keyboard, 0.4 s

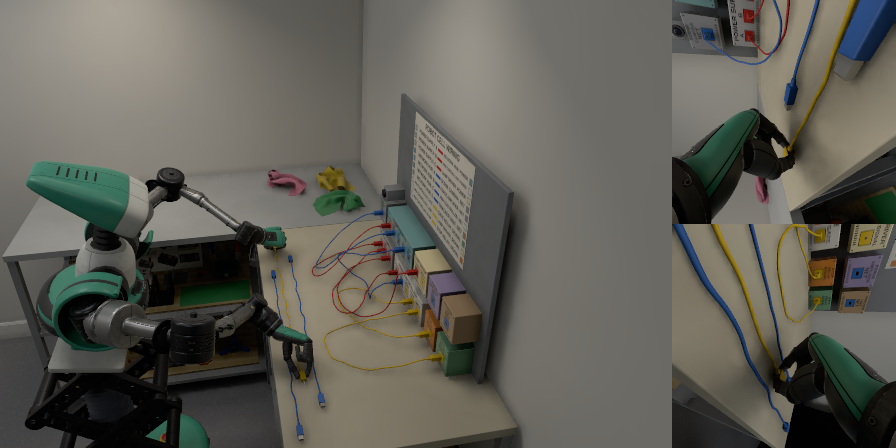R -97 1076 1114, 18 71 -68, 97 0 26, 4, tips 15 33 124, 16 59 125, 7 45 64, -10 43 57, -22 42 52. L -234 1075 1767, -13 70 70, -98 1 -18, 3, tips 15 -33 124, 16 -59 126, 6 -44 65, -10 -42 58, -22 -41 52. Base. Camera 1091, 0 48 88, 100 1 0

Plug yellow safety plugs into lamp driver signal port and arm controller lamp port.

R> a2 r42 w7 q12 x4 thumb 0 1 -1 index 0 -1 0 ring 0 1 -1 L> d5 r62 s21 e11 x3
